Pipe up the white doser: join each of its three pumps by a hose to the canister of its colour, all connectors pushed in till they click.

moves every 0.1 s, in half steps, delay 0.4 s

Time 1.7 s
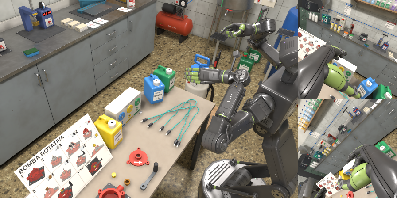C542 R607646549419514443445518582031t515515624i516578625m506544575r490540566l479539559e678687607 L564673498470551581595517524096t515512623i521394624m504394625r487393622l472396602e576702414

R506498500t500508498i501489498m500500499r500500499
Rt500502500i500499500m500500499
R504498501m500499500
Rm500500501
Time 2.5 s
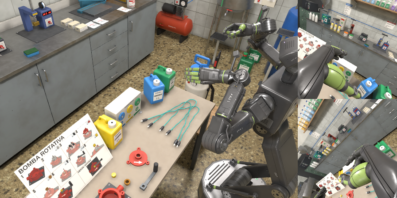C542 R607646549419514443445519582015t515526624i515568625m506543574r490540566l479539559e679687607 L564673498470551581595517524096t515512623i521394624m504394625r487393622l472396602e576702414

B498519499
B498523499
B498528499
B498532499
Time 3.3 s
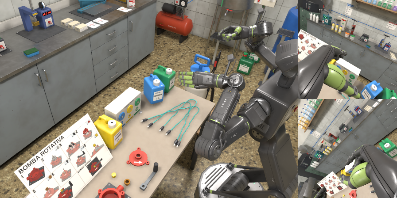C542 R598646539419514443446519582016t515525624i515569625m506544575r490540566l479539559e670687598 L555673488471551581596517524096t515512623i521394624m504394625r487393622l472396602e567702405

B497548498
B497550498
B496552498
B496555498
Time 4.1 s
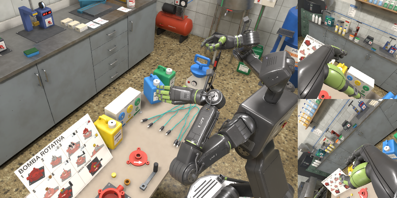C542 R573646513418514444447519582016t515525624i515569625m506544575r490540566l479539559e645687570 L529673462471551581596517523096t515512623i521394624m504394625r487393622l472396602e540702378

B495562497
B495562497
B495561498
B496561498
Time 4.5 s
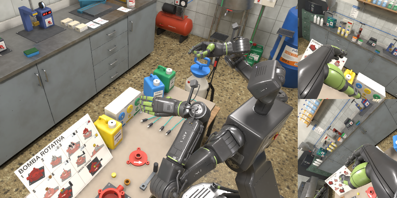C542 R553646492418514445447518583016t515525624i515569625m506544575r490540566l479539559e628687551 L509673442472551581596517522096t515512623i521394624m504394625r487393622l472396602e521702360

B496561497
B496560497
B496558498
B496557498
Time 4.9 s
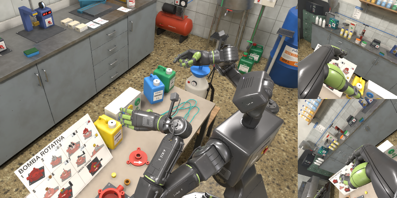C542 R534646473418514445448518583016t515525624i515569625m506544575r490540566l479539559e610687532 L490673423473551581596517522096t515512623i521394624m504394625r487393622l472396602e502702341

B496556498
B496554498
B496551498
B496548498
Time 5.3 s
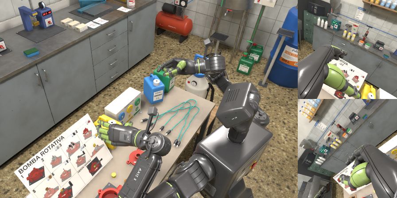C542 R516646455417514446448519584016t515525624i515569625m506544575r490540566l479539559e592687513 L471673405473551582596517521096t515512623i521394624m504394625r487393622l472396602e483702323

B497546498
B497543498
B497539499
B497536499
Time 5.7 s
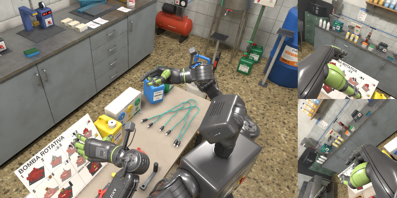C542 R500646439417514446449518584016t515525624i515569625m506544575r490540566l479539559e576687496 L455673389474551582596517520096t515512623i521394624m504394625r487393622l472396602e465702307

B498533499
B498529498
B498524499
B498520499
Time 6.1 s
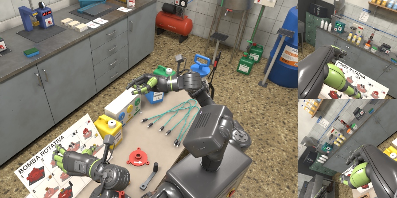C542 R489646428417514447449519584016t515525624i515569625m506544575r490540566l479539559e563687482 L443673378474551582597517520096t515512623i521394624m504394625r487393622l472396602e451701294

B499516500
B499512499
B500508500
hold
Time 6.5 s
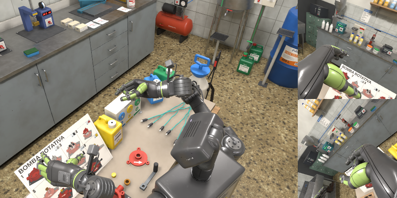C542 R479646418416514447450519584016t515525624i515569625m506544575r490540566l479539559e554687473 L433673369475551582597517519096t515512623i521394624m504394625r487393622l472396602e442701285

hold
hold
hold
hold
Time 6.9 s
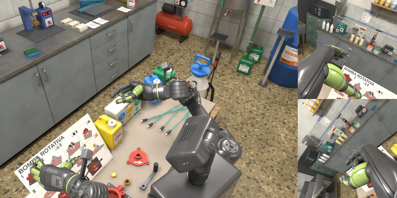C542 R476646415416514447450518584016t515525624i515569625m506544575r490540566l479539559e550687469 L430673366475551582597517519096t515512623i521394624m504394625r487393622l472396602e438701281

hold
hold
hold
hold
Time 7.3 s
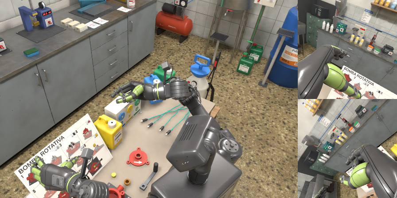C542 R476646415416514447450519584016t515525624i515569625m506544575r490540566l479539559e550687469 L430673366475551582597517519096t515512623i521394624m504394625r487393622l472396602e437702281

hold
R504504499e498506499 L504504501e499510502
R504520499e498520499 L504518499e499524502
R502536499e500536500 L502534499e497542503
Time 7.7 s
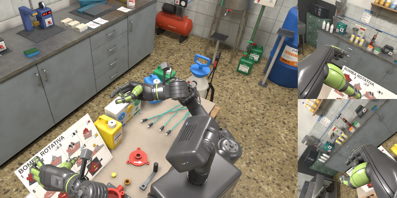C542 R475646415416514447450518584016t515525624i515569625m506544575r490540566l479539559e550687469 L429673366475551582597517519096t515512623i521394624m504394625r487393622l472396602e437702282

R502546499e500546500 L502546499e497554505
R504550499e500550500 L504550499e497556505
R506546500e500548500 L504546499e499552502
R504544501e500546500 L504544501e499550502
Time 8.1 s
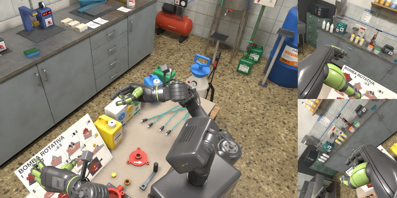C542 R476650415416514447450519584016t515525624i515569625m506544575r490540566l479539559e550689469 L430676366475551582597517519096t515512623i521394624m504394625r487393622l472396602e437704282

R504542501e498544499 L504542501e498546501
R502534501e498538499 L502534501e503536495
R502520499e497524497 L502520501e507518490
hold
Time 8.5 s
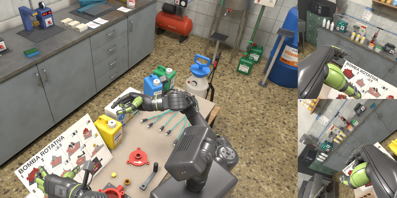C542 R476661415416514447450518584016t515525624i515569625m506544575r490540566l479539559e550700470 L430687366475551582597517519096t515512623i521394624m504394625r487393622l472396602e436716283

hold
hold
hold
hold
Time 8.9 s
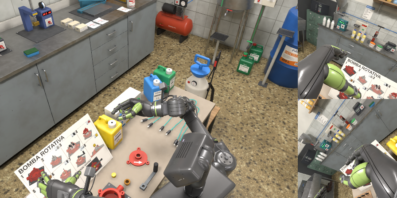C542 R475667415416514447450519584016t515525624i515569625m506544575r490540566l479539559e550708469 L430694366475551582597517519096t515512623i521394624m504394625r487393622l472396602e437723282

R516516525505496496500
R529534550510494493500
R539546568512492490500
R543554577513490488500
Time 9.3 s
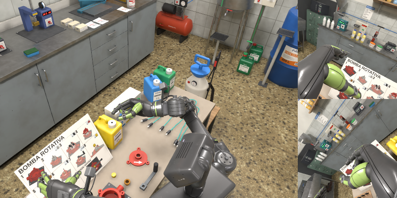C542 R476667415416514447450518584016t515525624i515569625m506544575r490540566l479539559e550708469 L430694366475551582597517519096t515512623i521394624m504394625r487393622l472396602e437723281

R544558581515488487500
R544558581517488487500
R544558579517490487500
R544558579517490487500
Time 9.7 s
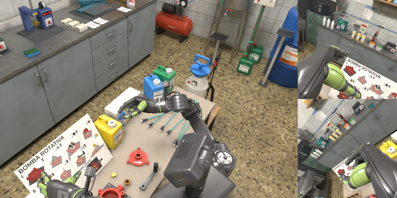C542 R481674424419522445447516584016t515525624i515569625m506544575r490540566l479539559e558715474 L430694366475551582597517519096t515512623i521394624m504394625r487393622l472396602e437723281

R544558579517488487500
R544558581515488487500
R544558581515490487500
R544560579517490487500
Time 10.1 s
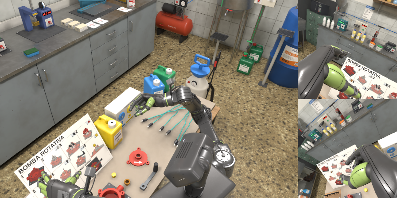C542 R492690443428538442441511580016t515525624i515569625m506544575r490540566l479539559e576728478 L430694366475551582597517519096t515512623i521394624m504394625r487393622l472396602e437723282

R542560579517490487500 L502498499
R542560579517490487500
R542560579517488487500
R543560577517488487500
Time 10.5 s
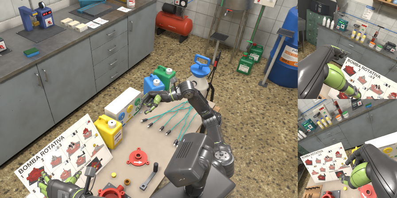C542 R502703461438552442436509576016t515525624i515569625m506544575r490540566l479539559e592737478 L430694366475551582597517519096t515512623i521394624m504394625r487393622l472396602e437723282

R541560578517490487500
R541560578519490486500
R541560578519490486500
R541560578517490487500
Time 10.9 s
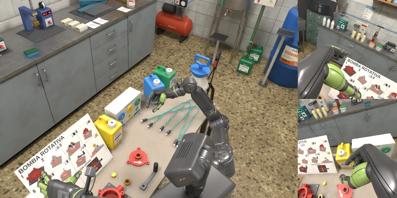C542 R512717478449565444430507571016t515525624i515569625m506544575r490540566l479539559e602742475 L430694366475551582597517519096t515512623i521394624m504394625r487393622l472396602e437723282

R541562578517488487500
R541564576517488487500
R539570568517490487500
R531580558517490487500
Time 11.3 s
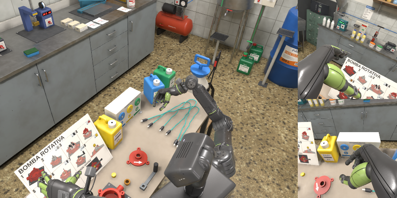C542 R520730493459575448426506567016t515525624i515569625m506544575r490540566l479539559e607743473 L430694366475551582597517519096t515512623i521394624m504394625r487393622l472396602e437723282

R523592543518492489500
R517598528516492489500
R510600512512494490500
R501594498508494493500
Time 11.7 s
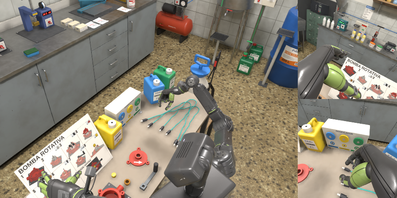C542 R531747512473585456420506560016t515525624i515569625m506544575r490540566l479539559e608744473 L430694366475551582597517519096t515512623i521394624m504394625r487393622l472396602e437723282

R497580490507496496500
R497560488505498496500
R498532492
hold
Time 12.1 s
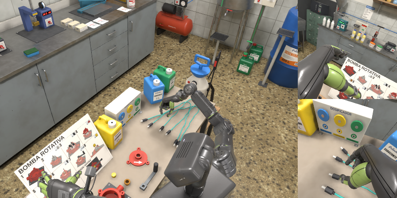C542 R534769517482591463418507556016t515525624i515569625m506544575r490540566l479539559e609749471 L430694366475551582597517519096t515512623i521394624m504394625r487393622l472396602e437723282

R500498500
hold
hold
hold
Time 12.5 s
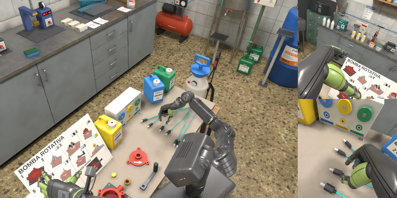C542 R534780516485592465417507555016t515525624i515569625m506544575r490540566l479539559e611754468 L430694366475551582597517519096t515512623i521394624m504394625r487393622l472396602e437723282

R499498498
R498498499
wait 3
R500518494
R499538488
R498546486500502500500
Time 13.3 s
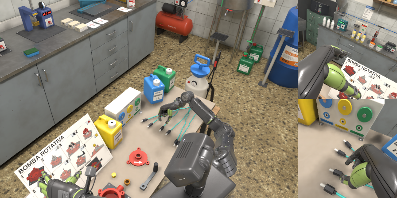C542 R533780516485592465417507555016t515525624i515569625m506544575r490540566l479539559e611754468 L430694366475551582597517519096t515512623i521394624m504394625r487393622l472396602e437723282

R497546488e512512490
R497538490
R500526492
R500518494
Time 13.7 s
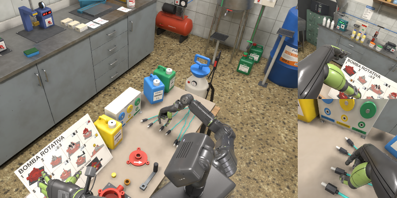C542 R533786514485592465417507555016t515525624i515569625m506544575r490540566l479539559e612756467 L430694366475551582597517519096t515512623i521394624m504394625r487393622l472396602e437723282

hold
hold
R500524492496498495500i500502501
R499532490496498493500t500506500i500498501
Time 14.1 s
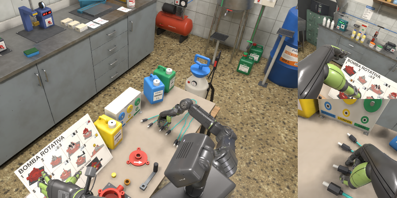C542 R532791513483593466417505556016t515525624i515568625m506544575r490540566l479539559e613758465 L430694366474551582597517519096t515512623i521394624m504394625r487393622l472396602e437723281

R500532487i500498501
Ri500498501
R503534489t500505500i500498501
Rt500505500i500498501
Rt500500499i500498501
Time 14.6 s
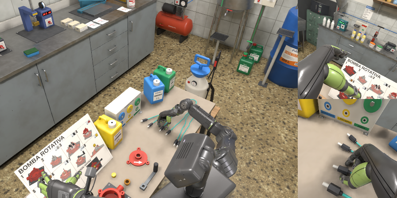C542 R532791513483593467418505556014t515526624i516566625m506544575r490540566l479539559e613758465 L430694365474551582597517519096t515512623i521394624m504394625r487393622l472396602e437723281

Rt500503499i500499500m500500499
Rt500507497i500495498m500500497r500500498l500501498
R505534490492498494500t501511497i501492497r500500497l501500497
R505534490485498498500m500500497l501500497
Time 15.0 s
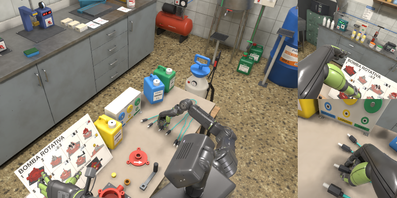C542 R532791513483593467418505556007t515532625i516563625m506544575r490540566l479539559e613758465 L430694365474551582597517519096t515512623i521394624m504394625r487393622l472396602e437723281

R508532491478498502500m500500497r500500497l501500498
R508532493473500508500m500500497r500500497l500500498
R507534494472500510500m500500497l500500498
R507534494472500510500m500500497r500500497l500500498
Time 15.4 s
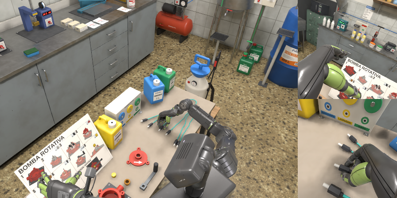C542 R531792513482593467418505556005t515533624i516563624m506544572r490540564l479539558e613759465 L430694365475551582597517519096t515512623i521394624m504394625r487393622l472396602e437723281

R507534494471498508500
R504532493475498507500m500500497r500501497l500501498
R504532493480500504500
R504530491487498500500m500500497r500501498
